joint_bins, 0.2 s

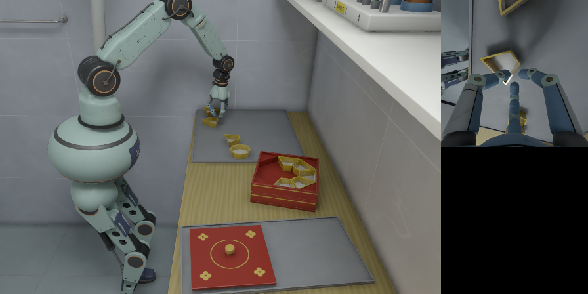R joints -34 44 96 1 39 46, 409 307 63, -8 2 -100, 97 -21 -9, 18, tips 0 -17 146, 15 8 146, -14 8 146. Torso joints 304. Base. Camera 392 -1236 773, 2 87 -50, 100 -1 1

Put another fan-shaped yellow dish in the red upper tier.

128 133 126 128 125 127 40 128 128 128 128 128 128 128 128 128 128 128 128 128
